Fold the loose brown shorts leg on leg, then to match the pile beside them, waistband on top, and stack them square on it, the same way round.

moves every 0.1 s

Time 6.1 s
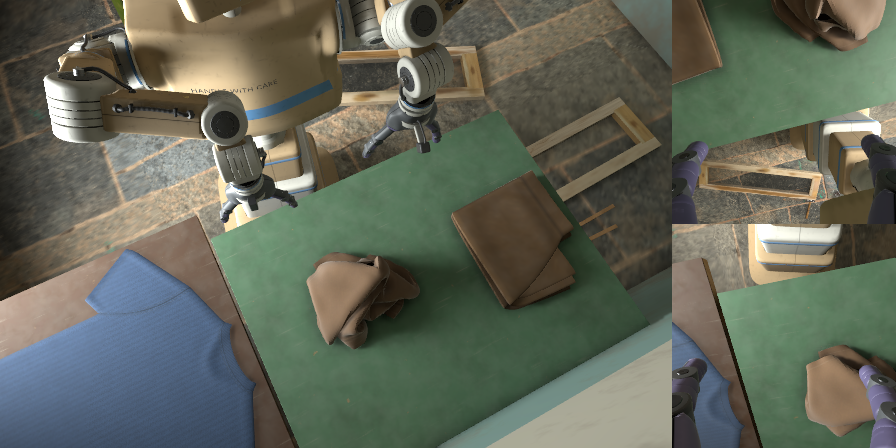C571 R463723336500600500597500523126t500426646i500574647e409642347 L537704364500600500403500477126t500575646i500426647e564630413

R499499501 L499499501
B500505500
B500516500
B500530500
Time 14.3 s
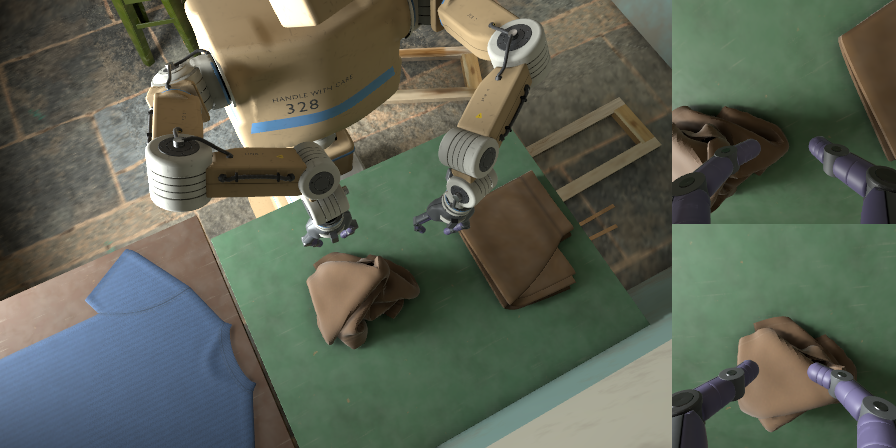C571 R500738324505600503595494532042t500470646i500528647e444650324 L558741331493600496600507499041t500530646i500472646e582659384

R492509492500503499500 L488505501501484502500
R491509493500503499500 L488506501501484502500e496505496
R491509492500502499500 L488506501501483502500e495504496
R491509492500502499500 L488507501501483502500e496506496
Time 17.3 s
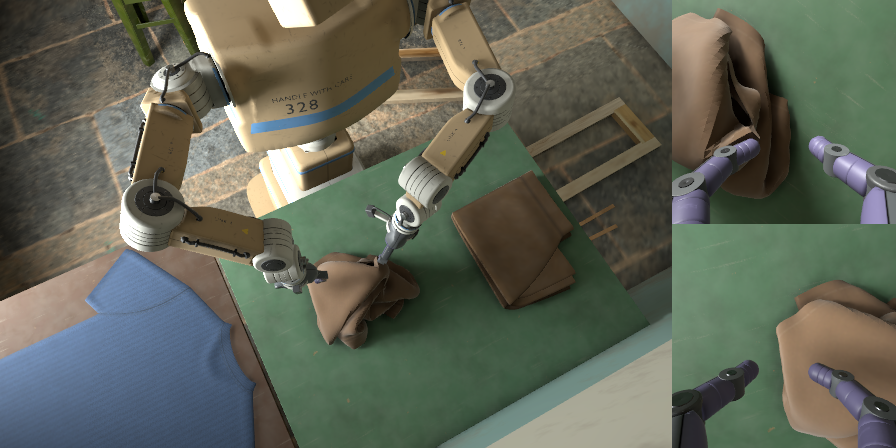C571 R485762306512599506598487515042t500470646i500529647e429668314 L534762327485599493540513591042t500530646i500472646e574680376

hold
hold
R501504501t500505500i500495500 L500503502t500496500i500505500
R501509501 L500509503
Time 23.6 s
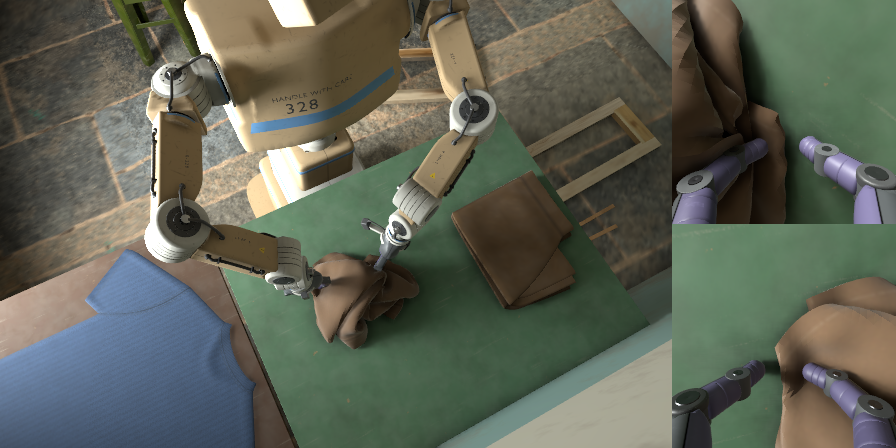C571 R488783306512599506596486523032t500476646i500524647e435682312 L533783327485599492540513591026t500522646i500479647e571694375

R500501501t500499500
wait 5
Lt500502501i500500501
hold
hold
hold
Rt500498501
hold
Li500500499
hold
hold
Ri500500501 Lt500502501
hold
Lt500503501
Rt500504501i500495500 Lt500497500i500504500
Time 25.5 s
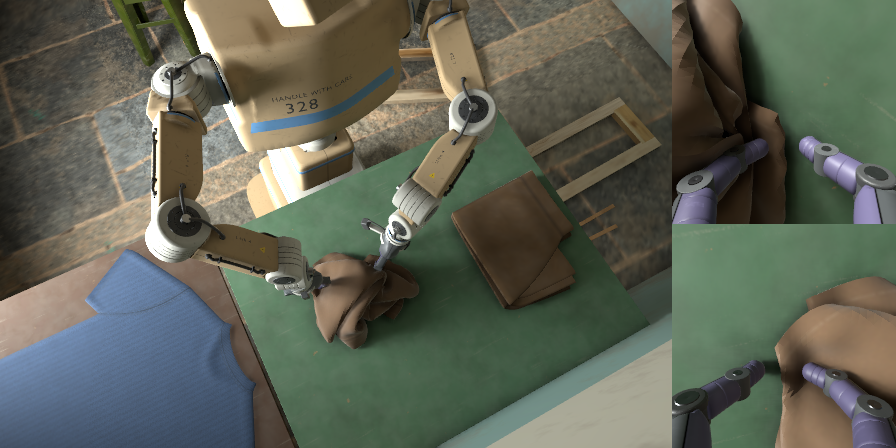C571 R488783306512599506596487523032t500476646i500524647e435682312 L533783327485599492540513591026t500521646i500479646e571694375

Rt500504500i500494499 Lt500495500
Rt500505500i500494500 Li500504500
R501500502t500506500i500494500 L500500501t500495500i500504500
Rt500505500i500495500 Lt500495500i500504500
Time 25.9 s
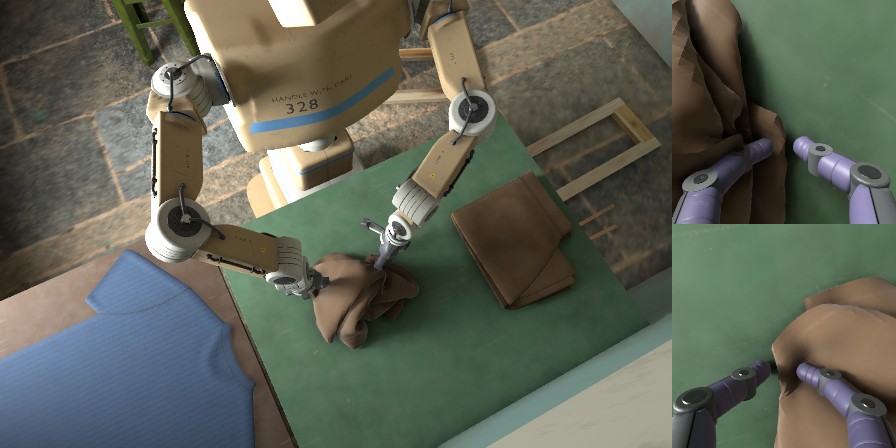C571 R488783306512599506596487523020t500482646i500518647e435682312 L533783327485599492540513591015t500516646i500484646e571694375

Rt500505500i500494500 Lt500495500i500504500
Rt500506500i500494500 Lt500495500i500504500
R499500501i500494500 Lt500496500i500504500
R499500501500500500500t500505500i500494500 Lt500496500i500504500
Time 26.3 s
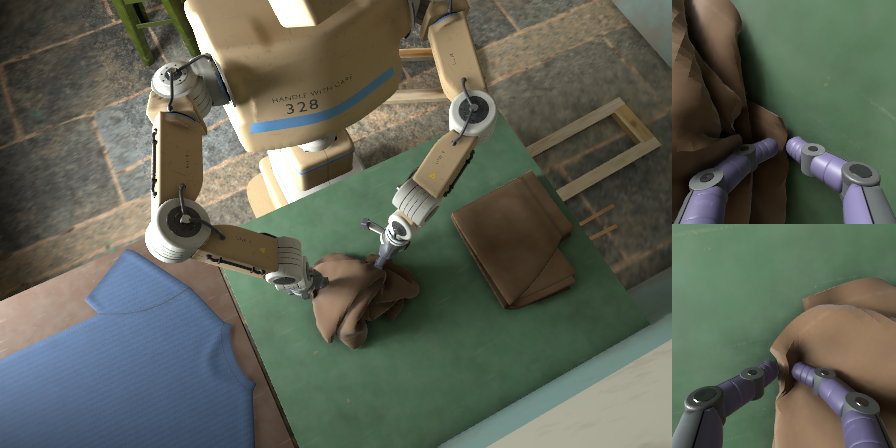C571 R488783306513599506596486523010t500488646i500514647e435682312 L533783327485599492540513591005t500510646i500488646e571694375

R499501501t500506499i500493499 Lt500495500i500504500
Rt500506500i500493499 Li500505500
Rt500505500i500498499 Lt500495500i500505500
Rt500505500 L500501501t500495500i500506500
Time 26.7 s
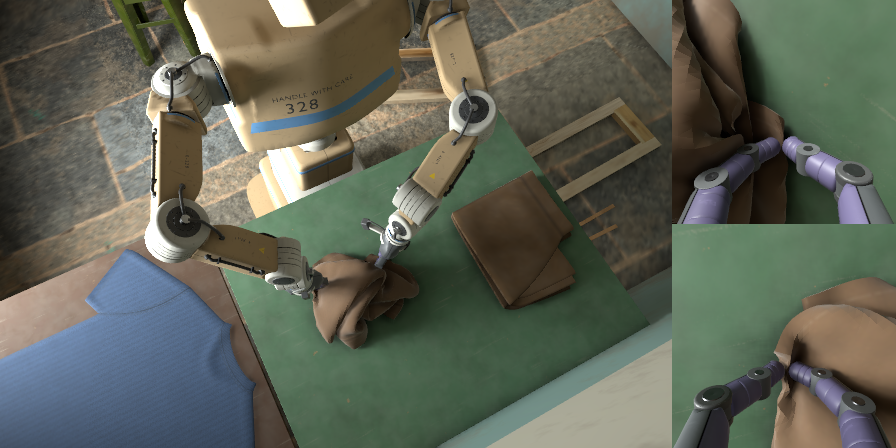C571 R488783306513599506596486523003t500492647i500512647e435682312 L533783327485598492540513591001t500507647i500489648e571694375

Rt500506499 Lt500494499i500507499
Rt500504498i500493498 L500501502t500494497i500510496
Rt500513493i500478490 Lt500484491i500525487
Rt500520487i500466481 Lt500475485i500537477
Rt500524485i500462477 Lt500472483i500540473
Rt500523485 L500500501
hold
R499501501
L500501502
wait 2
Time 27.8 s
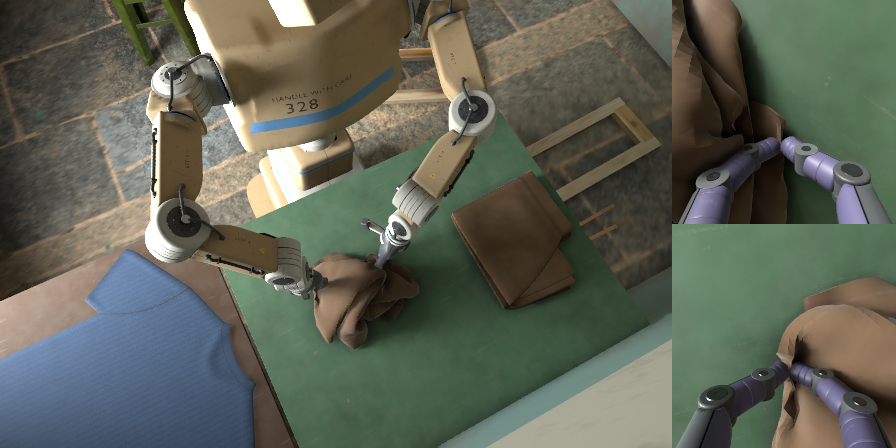C571 R488783306513599506596486523000t500497645i500512646e435682312 L533783327485598492540514591000t500506647i500489648e571694375

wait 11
R499497501 L501497503
R498493501 L501492504
R497488501 L502487505500500501500
R497484501 L503484506
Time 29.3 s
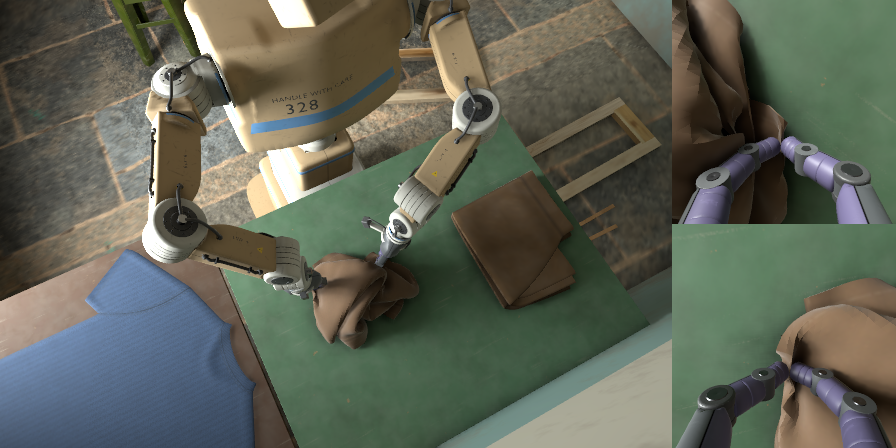C571 R487781306513599506596486523000t500496645i500512646e434680312 L534780327484598492540514591000t500506647i500489648e573692375

R498483501 L503483506t500478487i500534480
R497483501 L503483505t500484492i500525487
R497486501500499501500 L502486504t500486493i500523489
R498489501 L502489504
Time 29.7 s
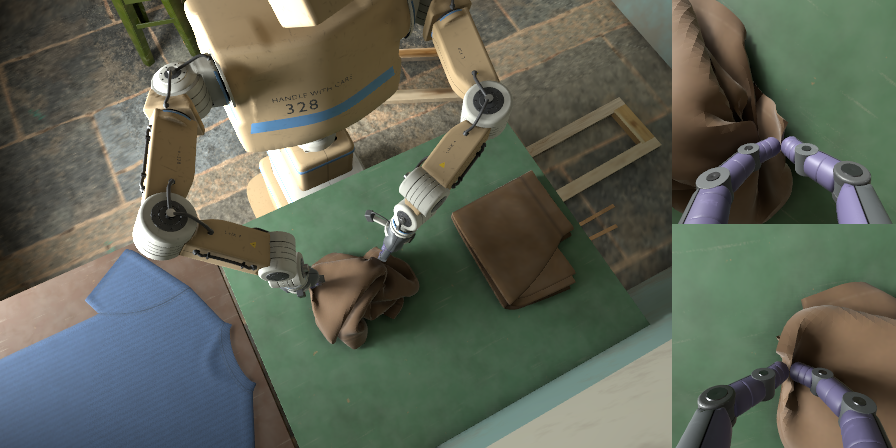C571 R486775306513599506596486523000t500496645i500512646e431676312 L534775329484598492540514591000t500506647i500489648e576689376

R499493501
L501497502
hold
L500499502
R501498502
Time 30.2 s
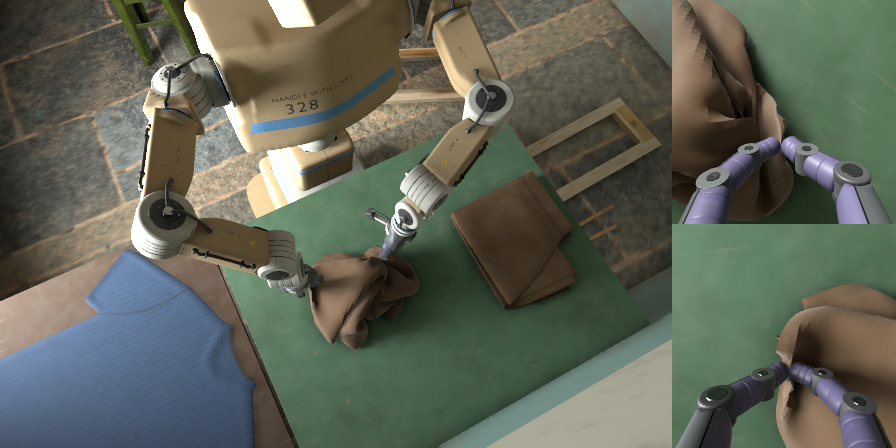C571 R485773305512599506596487523000t500496645i500512646e431675313 L535773329484598492540514591000t500506647i500489648e577688376

R500496502 L501497503500501500500
R500493502 L502494503500502500500
R499489502 L503489504499503500500
R499484501500499499500 L504484505499504500500
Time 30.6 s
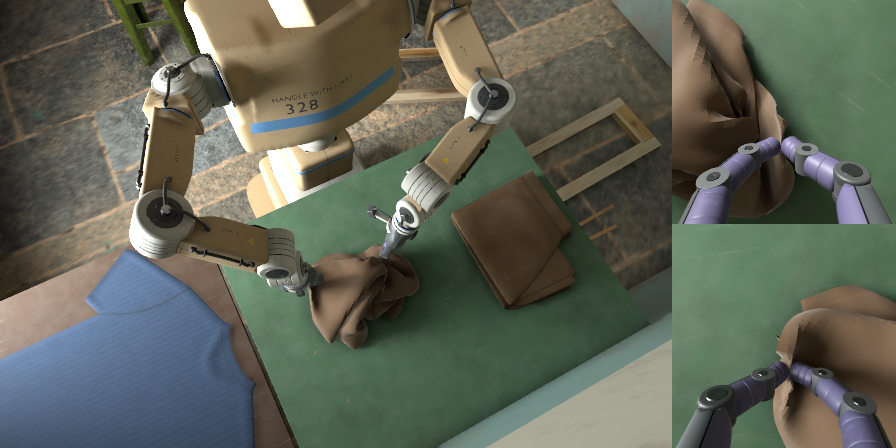C571 R485771306512599506596487524000t500496645i500512646e430674313 L535771330484598492542514590000t500506647i500489648e578686376

R498479502500498499500 L505479507499505500500
R497476502500498499500 L507476508499507500500
R497473502500498499500e494484504 L508473508498508500500
R497471502500498499500e494482505 L509472509498508501500e511477508
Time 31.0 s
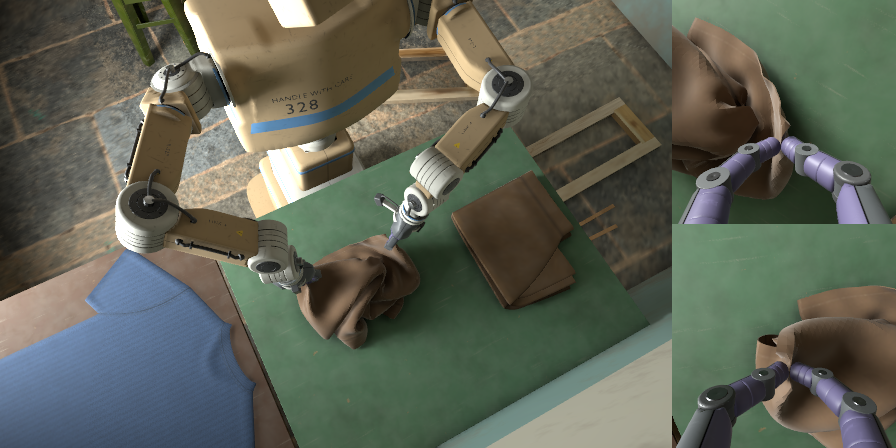C571 R484761306514599507595485526000t500496645i500512646e426668314 L538761332483598491551516585000t500506647i500489648e583680379

R497471501500498499500e494484505 L510472509499508501500e510473509
R497471501500498499500 L510472509499508500500e509477509
R497471501500498499500 L510472508498508500500e510481510
R497472501500498499500 L511472507498508500500e509482510
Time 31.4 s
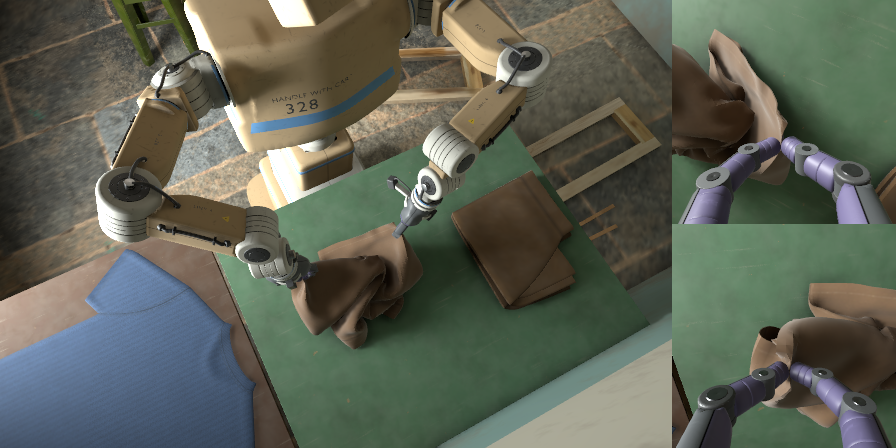C571 R483749306516599507594483529000t500496645i500512646e422661317 L542749335481598491561519577000t500506647i500489648e588670383

R497471500500498498500 L512472507498508500500e507477512
R496471500499497498500 L512472507498508500500e506476513
R496472500499497498500 L512472508497508499500
R496472500499498498500 L512472508496508499500
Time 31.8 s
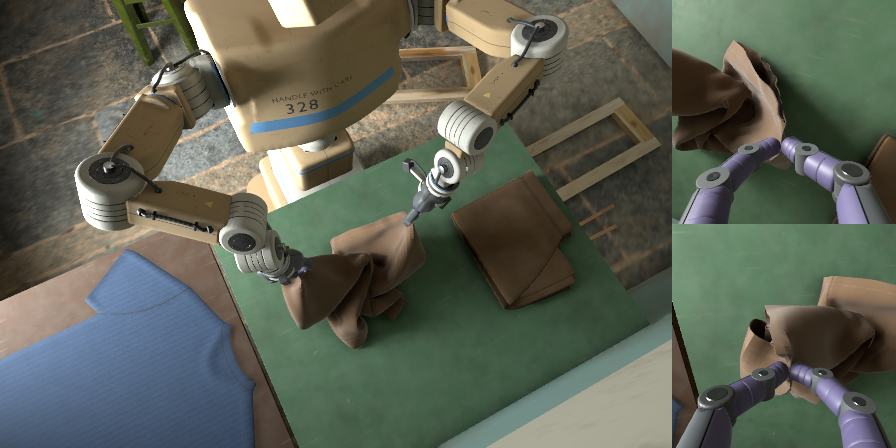C571 R481737305518598506592480533000t500496645i500512646e418655320 L547737338481598489570521569000t500506647i500489648e592660389

R496472500498498498500 L513473508496508499500
R495473501497498498500 L513474508496507498500
R495473500497498497500 L513473508495507498500
R495473500497498497500 L513472508495508498500
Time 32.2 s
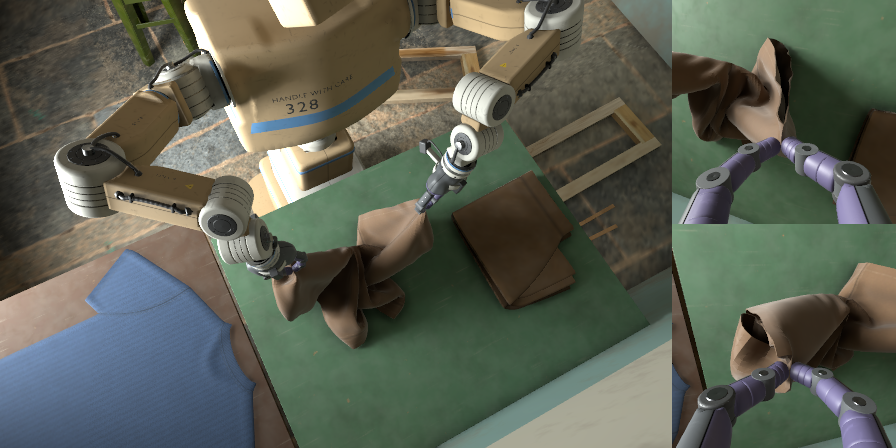C571 R479725304522597503590478537000t500497645i500512646e412651323 L553726340482597484577524559000t500506647i500489648e597654396

R496474500497498497500 L514473509495508498500e504479520
R496473499496497497500 L514474509495507497500e504478522
R495475500496498497500 L513475509495507497500e504485519
R495477500496498497500 L512477508495506498500e505490517
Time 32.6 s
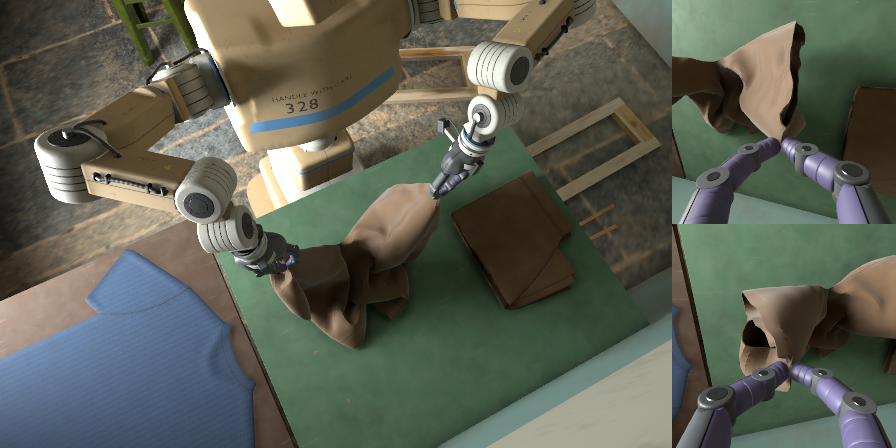C571 R477714304527596499588476541000t500497645i500512646e408647327 L559714343483596479584525547000t500506647i500489648e599646406

R496481500497498497500 L511481506496505498500
R497484500498499498500 L509484505496504498500
R498489500498499499500 L506489504497503498500
R499493501 L503493503
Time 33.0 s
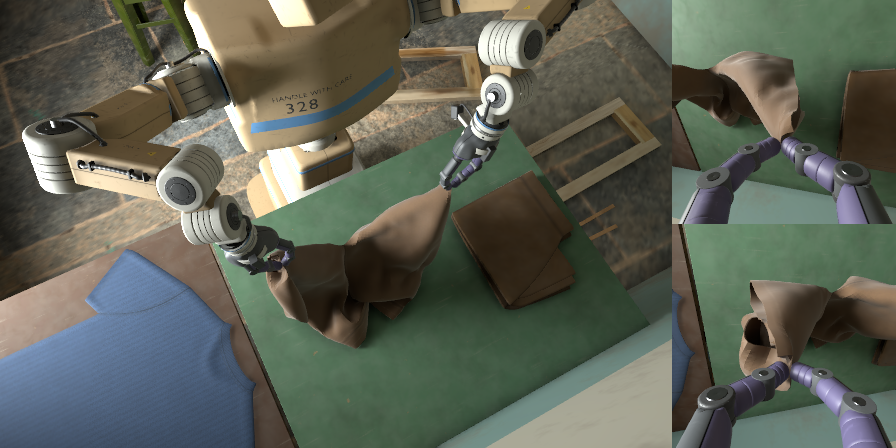C571 R476708303530595496586474544000t500497645i500512646e405645329 L563708345484595474588526540000t500506647i500489648e601643411

R499496501 L501497502
L500498502
hold
hold
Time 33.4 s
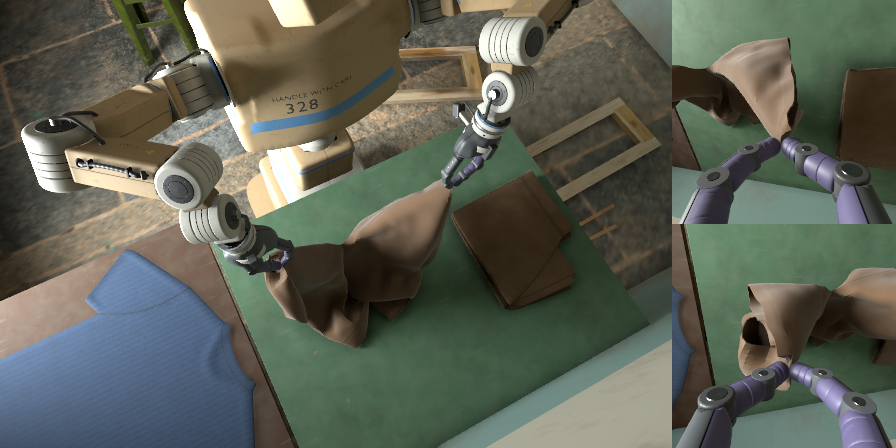C571 R475707303530595496586475544000t500497645i500512646e405645330 L563707345484595474588525540000t500506647i500489648e601642412

hold
hold
L500499501
hold
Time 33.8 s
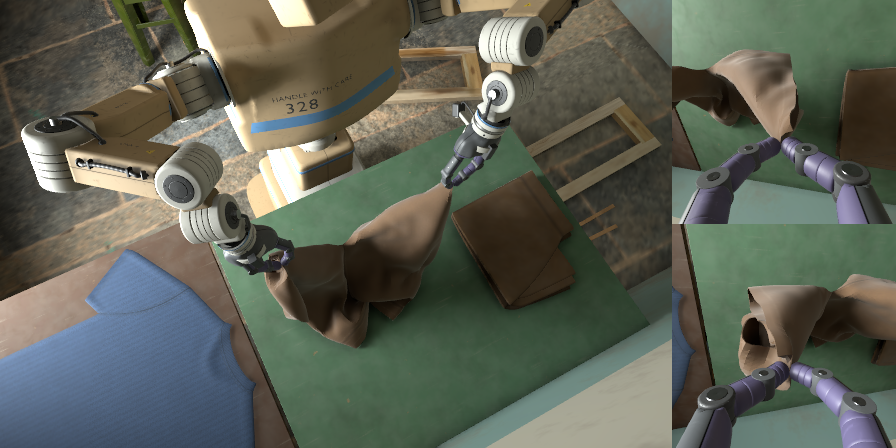C571 R475707303530595496586475544000t500497645i500512646e405645330 L563707345484595474588525540000t500506647i500489648e601642412

hold
R500498502500500499500
hold
hold
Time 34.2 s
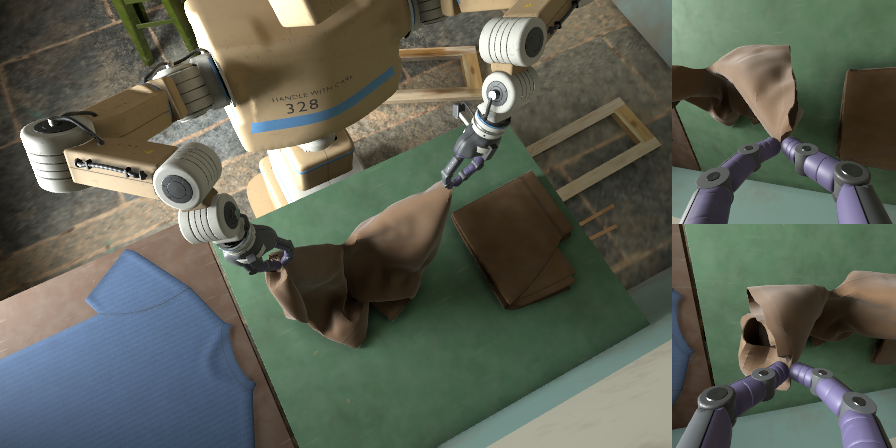C571 R475707303531595496586474544000t500497645i500512646e404645330 L563707345484595474588525540000t500506647i500489648e601642412

hold
hold
hold
hold
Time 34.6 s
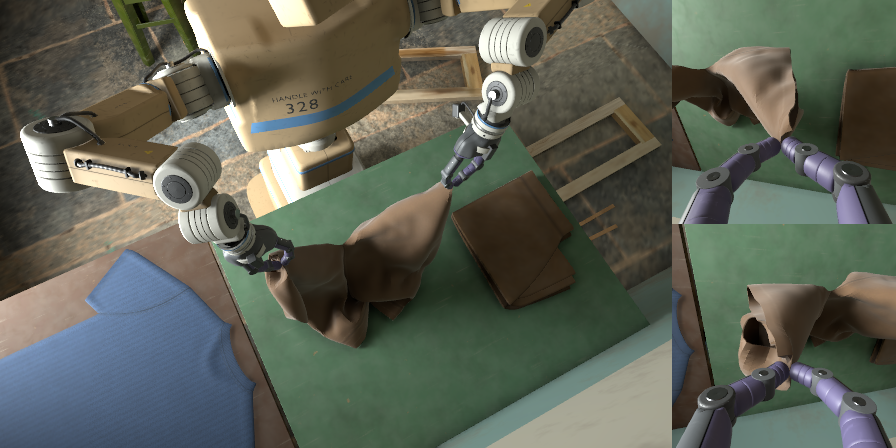C571 R475707303531595496586474544000t500497645i500512646e404645330 L563707345484595474588525540000t500506647i500489648e601642412

hold
hold
hold
R500496501e503497499 L500495502e501500497
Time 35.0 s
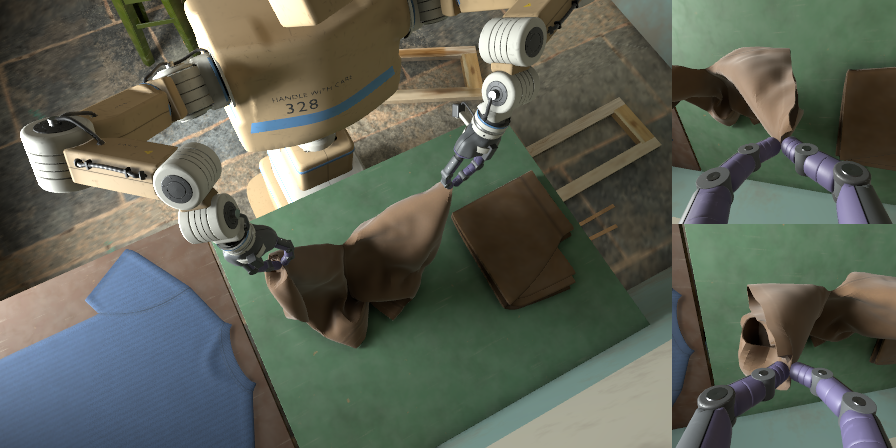C571 R475707303531595496586474544000t500497645i500512646e404645330 L563707345484595474588525540000t500506647i500489648e601642412

R500491501e503496496 L500491502499500500500e503499495
R500486502e503494494 L500487501e503496494
R500482502e503491494 L500483501e501491494
R500479502e504488494 L499479502e500487495
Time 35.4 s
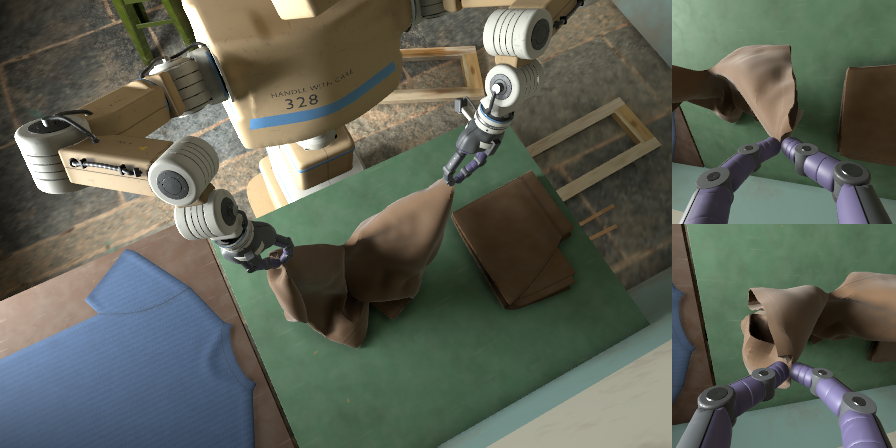C571 R476702303531595496586474544000t500497645i500512646e405643328 L563702345484595473588526540000t500506647i500489648e602640410

R500474502e505485495 L500474502e499484495
R499475501e505484496 L500475502e499484495
R500476501e505483497 L500475502e499483495
R500478502e504483497 L500478502e499484495
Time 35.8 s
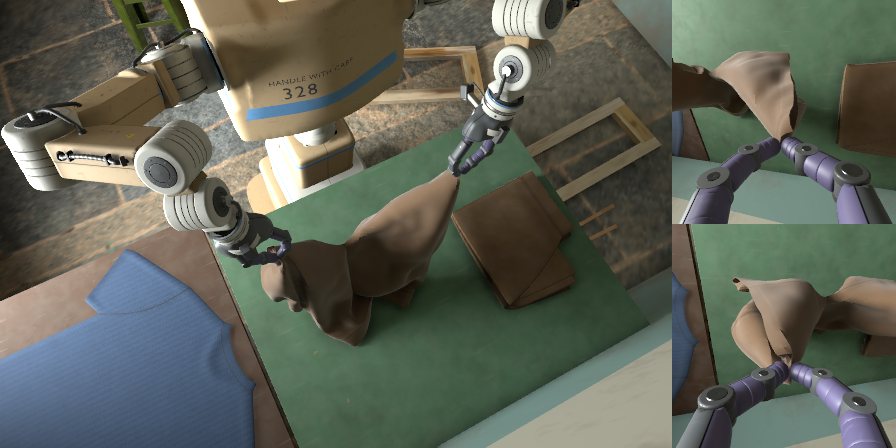C571 R475692303531595496586474544000t500497645i500512646e405636327 L563692345484595473588526540000t500506647i500489648e602633409

R500478502e504483497 L500478501e499483496
R500478502e504483498 L500479501e499483496
R500479502e503482498 L500480502e500484496
R500479502e503480499 L500479502e500483496
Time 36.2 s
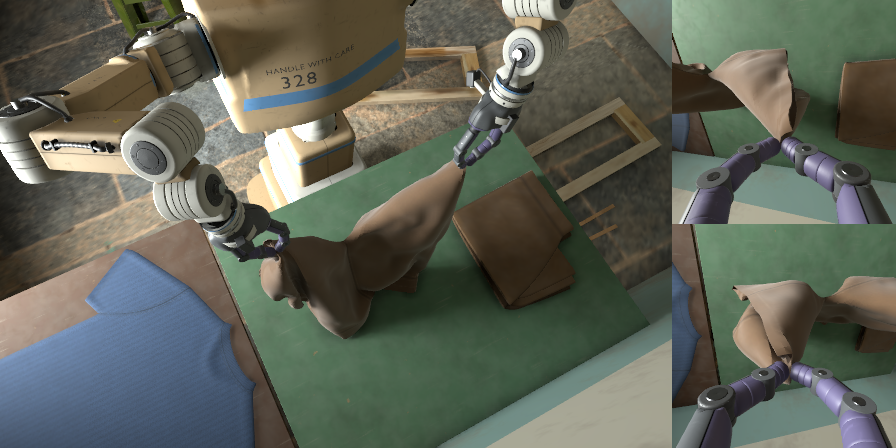C571 R475683303531595496586474544000t500497645i500512646e406628326 L563683345484595473588526540000t500506647i500489648e602625408

R500477501e503479500 L500477502e499482497
R500477501499500500500e503479500 L500478502e499482497
R500480502e502481499 L500480502e499482497
R500480502e502481499 L499480502e499482497
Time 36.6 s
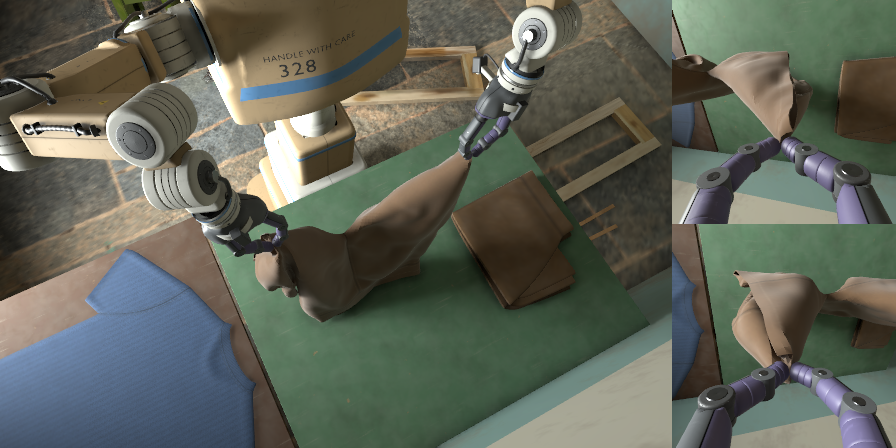C571 R475674303531595495586474544000t500497645i500512646e406619326 L563674345484595473588526540000t500506647i500489648e602617407

R500480502e502481499 L499480502e499482498
R500478502e503480499 L500479502e499481498
R500477502e503479499 L500478502e499479499
R500477502e503478499 L500477501e499478499
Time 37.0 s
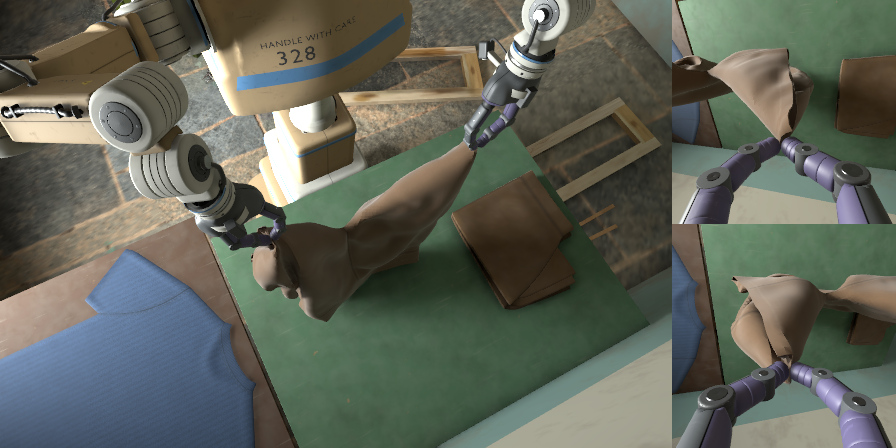C571 R476666303531595495586474544000t500497645i500512646e406610326 L563666345484595473588526540000t500506647i500489648e602609407

R500478502e502479499 L500478502e499479498
R500477501e503479499 L500478502e499480498
R500478501e503479499 L500478502e499480498
R500478502e503479500 L500478502e499480498
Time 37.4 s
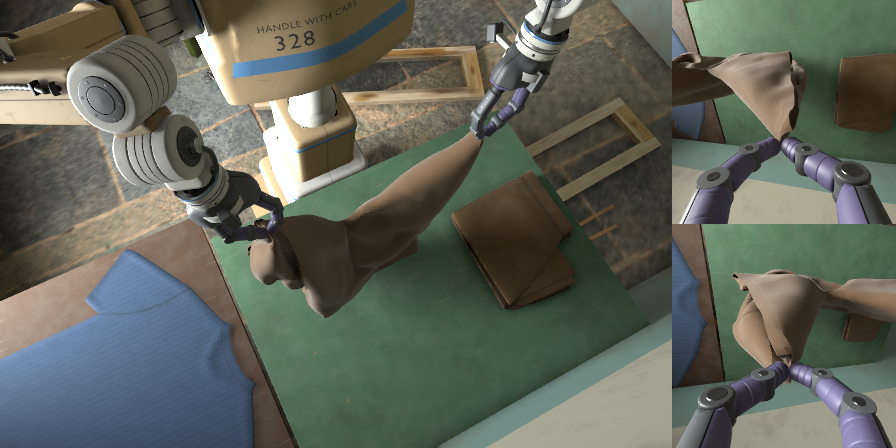C571 R476656303531595495586474544000t500497645i500512646e406601326 L563656345484595473588526540000t500506647i500489648e603599407

R500478502e502480499 L500478502e499480499
R500478502e502480499 L500479502e499480498
R500478502e502479499 L500479502e499480498
R500480502e502481499 L500481502e500481498
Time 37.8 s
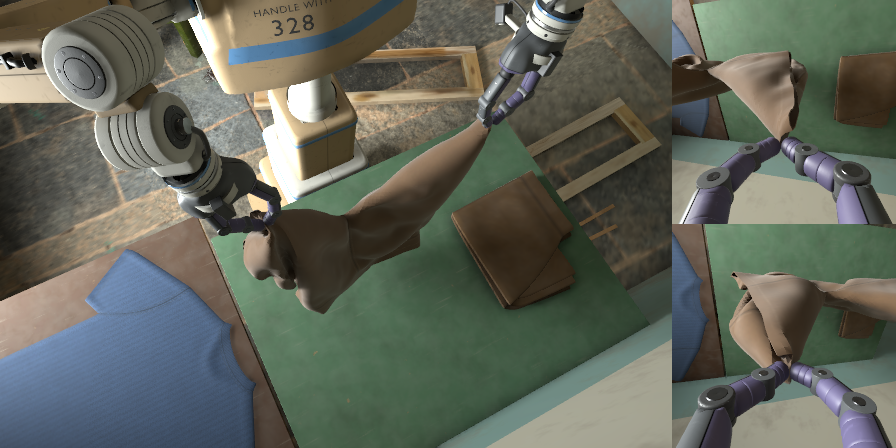C571 R476647303531595495586474544000t500497645i500512646e406592326 L563647345484595473588525540000t500506647i500489648e603590407

R500484502e501483498 L500484502e501483498
R500489502e501488498 L500489502e500488498
R499494502 L500494502
hold
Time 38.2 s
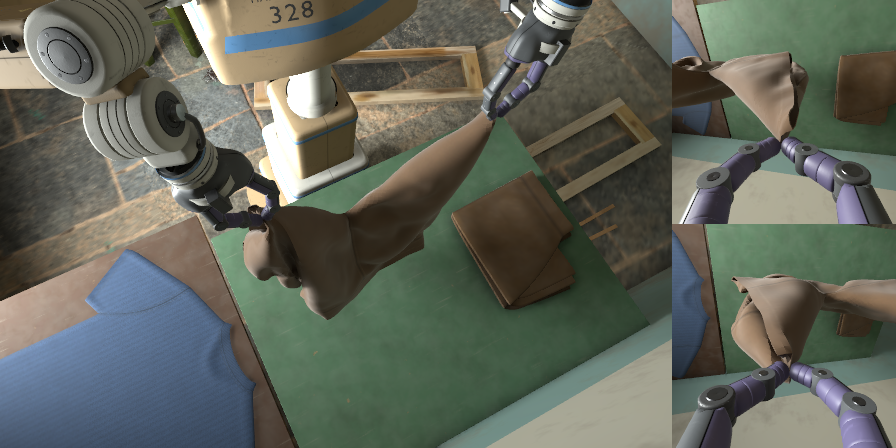C571 R476643303531595495586474544000t500497645i500512646e406587326 L563643345484595473588526540000t500506647i500489648e603585407

hold
L500498502
hold
hold
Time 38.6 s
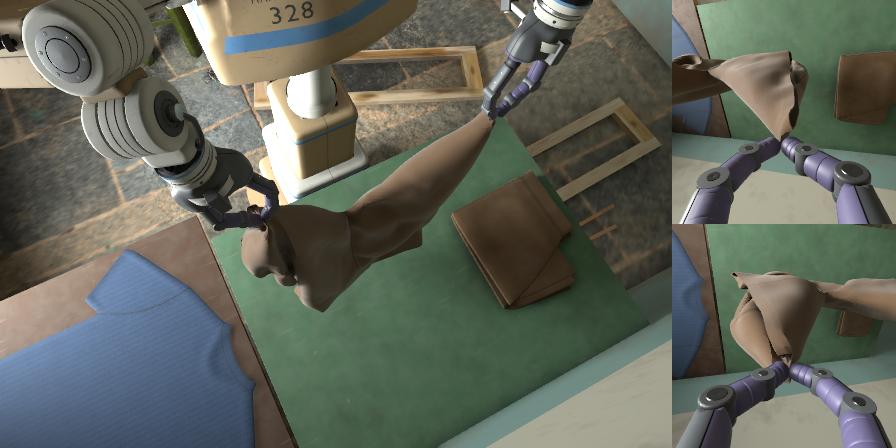C571 R475642303531595495586474544000t500497645i500512646e406587326 L563643345484595473588526540000t500506647i500489648e603585407

hold
hold
hold
hold
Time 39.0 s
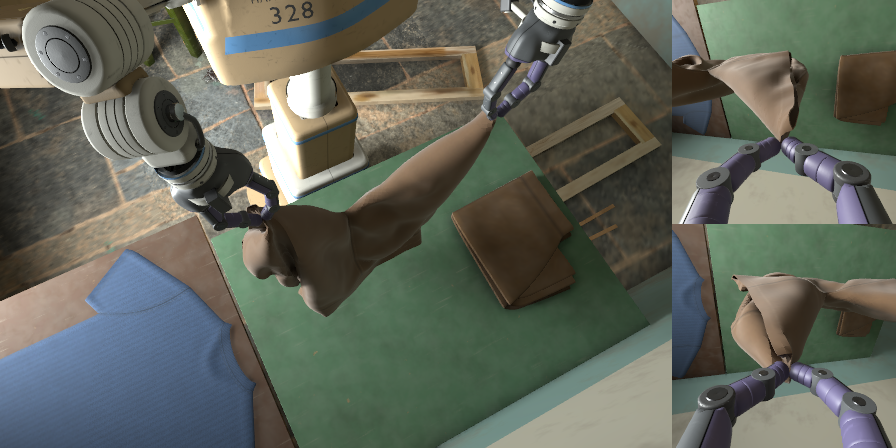C571 R475642303531595495586474544000t500497645i500512646e406586326 L563643345484595473588526540000t500506647i500489648e603585407

hold
hold
hold
hold
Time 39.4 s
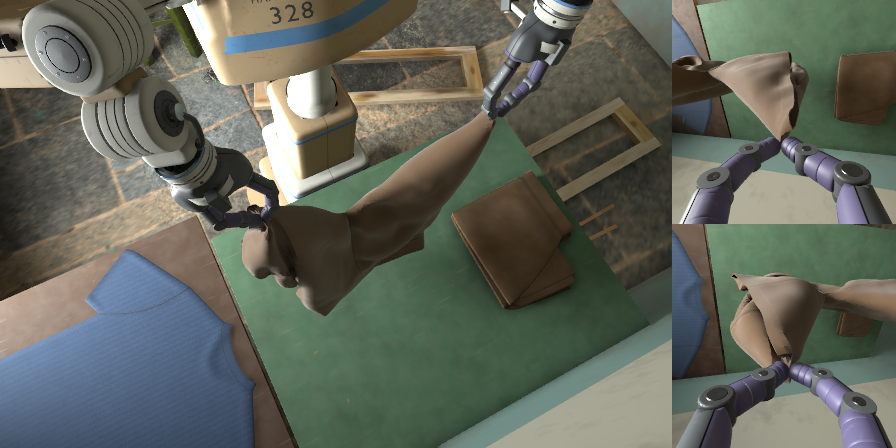C571 R475642303531595495586474544000t500497645i500512646e406586326 L563643345484595473588526540000t500506647i500489648e603585407

hold
hold
hold
hold
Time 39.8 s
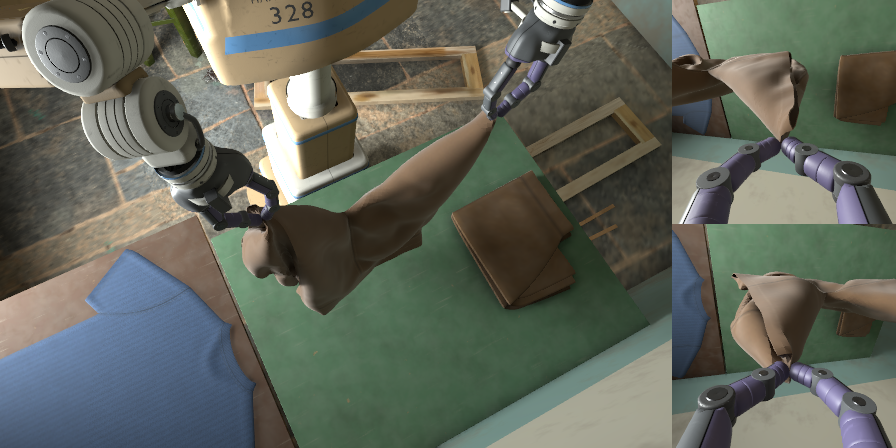C571 R475642303531595495586474544000t500497645i500512646e406586326 L563642345484595473588526540000t500506647i500489648e603585407

hold
hold
hold
hold
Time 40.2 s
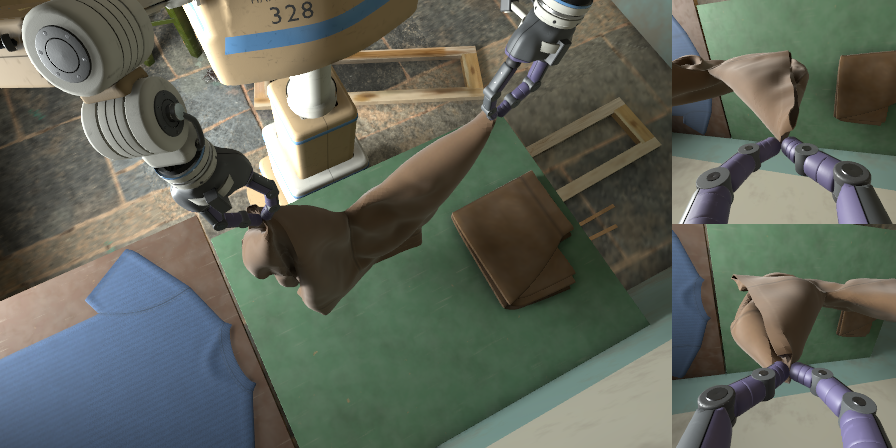C571 R475642303531595495586474544000t500497645i500512646e406586326 L563642345484595473588526540000t500506647i500489648e603585407

hold
hold
hold
hold
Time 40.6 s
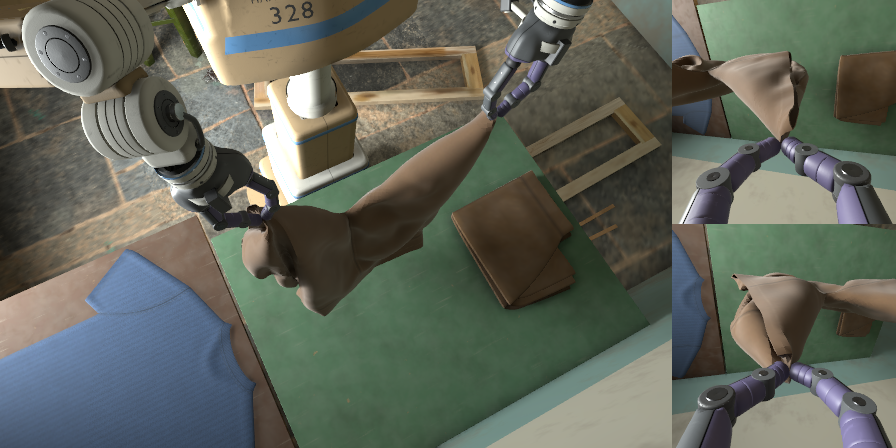C571 R475642303531595495586474544000t500497645i500512646e406586326 L563642345484595473588526540000t500506647i500489648e603585407

hold
hold
hold
hold
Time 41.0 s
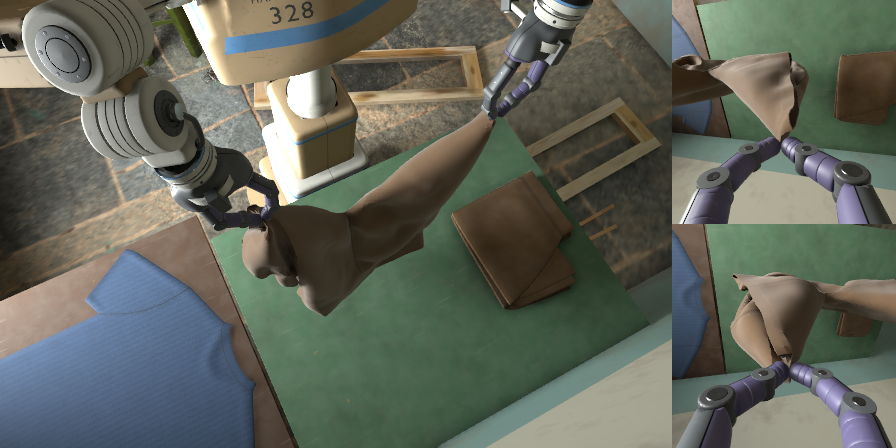C571 R475642303531595495586474544000t500497645i500512646e406586326 L563642345484595473588526540000t500506647i500489648e603585407

hold
hold
hold
hold
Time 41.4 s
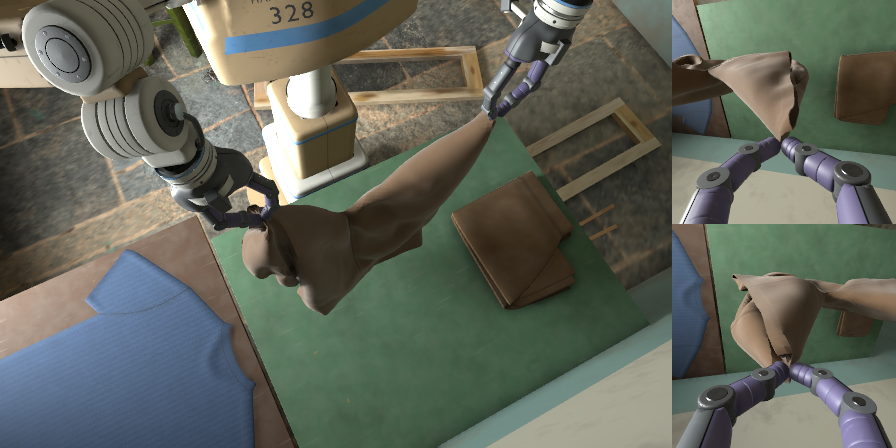C571 R475642303531595495586474544000t500497645i500512646e406586326 L563642345484595473588526540000t500506647i500489648e603585407

hold
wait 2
R500499503 L501499503
R499499505e501497501 L501499505e500497503
R499498507e499495503 L502498509e502495506
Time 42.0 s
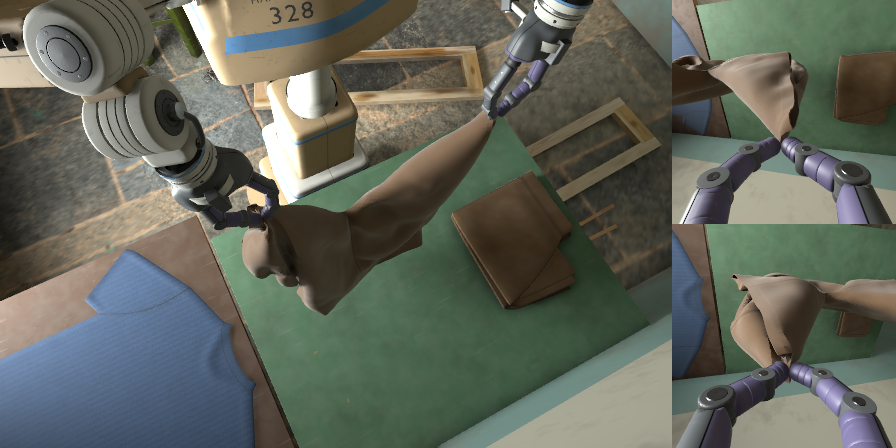C571 R475643303531595495586474544000t500497645i500512646e405586326 L563643346484595473588526540000t500506647i500489648e603585408

R498498509e498495503 L503498512e503496509
R498499512e498496503 L505499515e505496512
R498499514500500501500e498496504 L506500518501500500500e505495515
R497500516e497495505 L507501521501500499500t500484492i500524488e506494517
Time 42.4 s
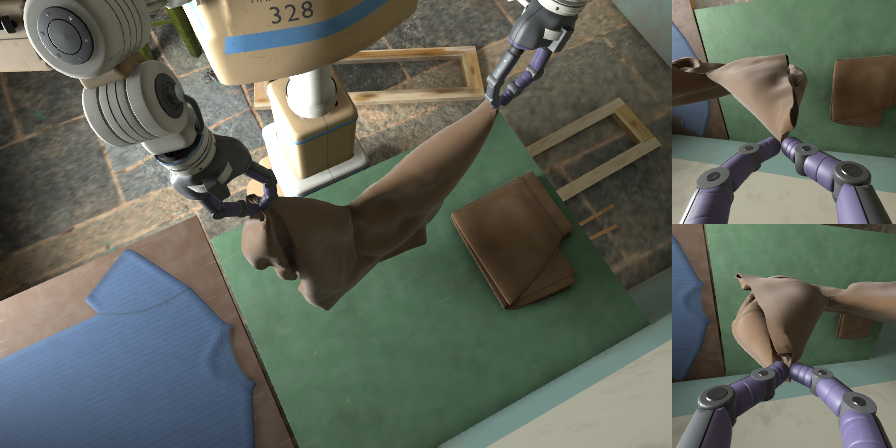C571 R474643307530595495586475544000t500497645i500512646e403584328 L565643351485595474588525540000t500506647i500489648e606582414

R497502518500500501500e495494506 L507502523t500485493i500523489e507495519
R497504520e495494506 L508503525e508496521
R498505522500500501500e496494506 L509505526501500499500e508497522
R499506522e498494506 L509507526t500483491i500526486e507498522
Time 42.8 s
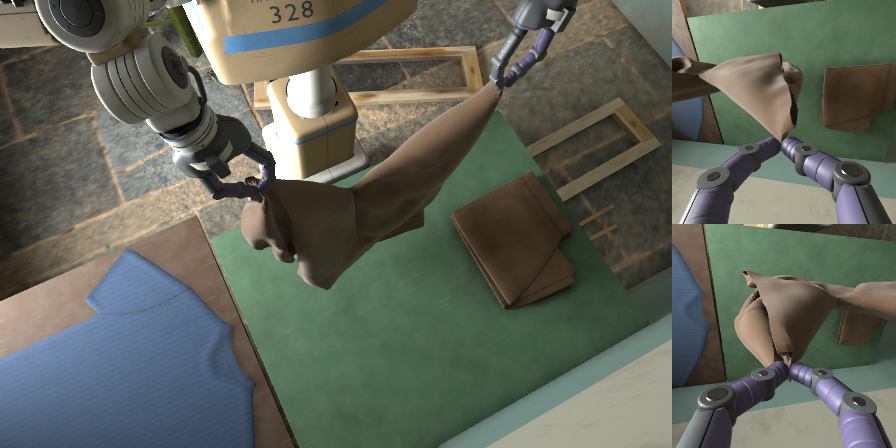C571 R474645314529596495587476544000t500497645i500512646e400582331 L569645360486596474588524540000t500506647i500489648e610581424

R499507521500500501500 L508508526501500499500t500480490i500530484e507499522
R499508521500500501500 L507508525501500499500t500478488i500533481e507502519
R500508521499500501500 L507508524501500499500t500476486i500536478
R501509520499500502500 L507509523501500498500t500474484i500539475
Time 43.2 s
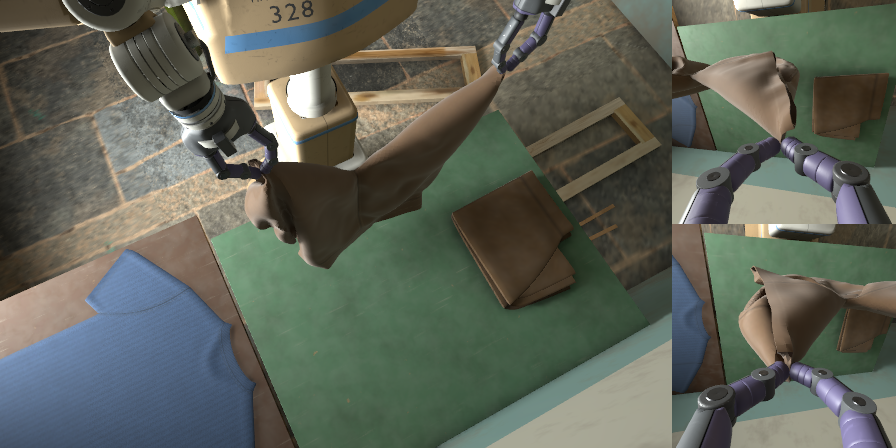C571 R473649324527596493587478544000t500497645i500512646e400581332 L573649372488596475589522540000t500506647i500489648e613582434

R501511520 L507511523t500475485i500538476
R503514521500500501500 L507514523501500498500t500478488i500533481
R504517522500500502500 L507517523502500498500t500481490i500530484
R504519520499500502500 L506519520t500478488i500533481
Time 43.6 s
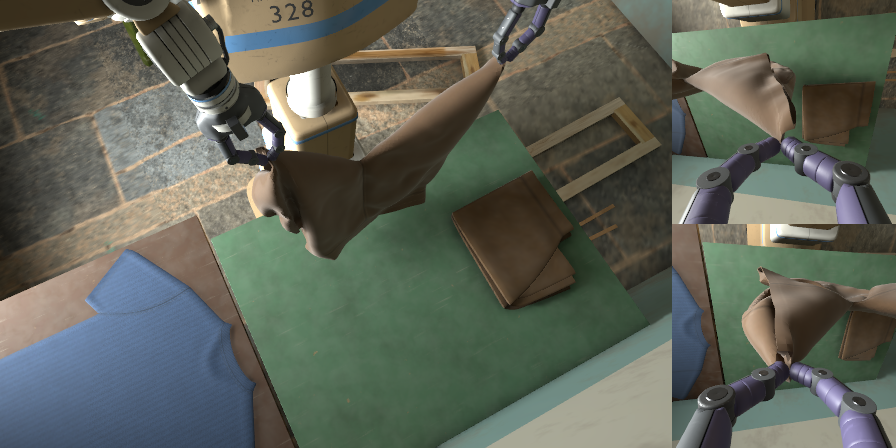C571 R475656333524597493588481544000t500497645i500512646e404580331 L576656381490597476589519541000t500506647i500489648e617586440

R503520515 L504520515501500499500t500481490i500530484e505508506
R502518507 L502519507t500482490i500528485e496492505
R500515499 L499516499500501499500t500481490i500530484e482470503
R499516494499500499500 L500515495499500498500t500477487i500535479e478466500
